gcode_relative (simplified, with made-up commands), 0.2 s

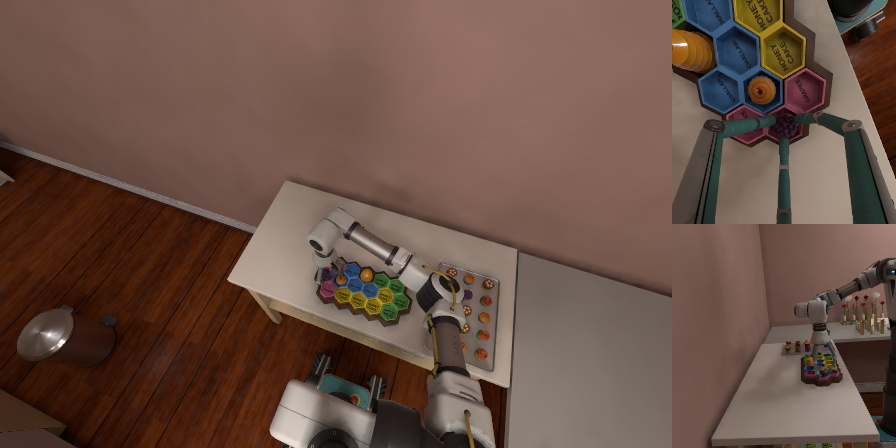R 432 202 48, 0 0 -100, -50 87 0, 32, tips 0 -20 199, 21 12 199, -20 12 199. Base. Camera 62 22 1087, 48 18 -86, 35 -94 0

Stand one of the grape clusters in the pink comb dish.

G91 G1 X0.1 Y-0.1 Z1.0 A0.0 B0.0 C0.0 S34.9
M100 (thumb) 0.0 -1.5 -0.2
M100 (index) 2.3 2.1 0.0
M100 (middle) -1.0 1.0 -1.0
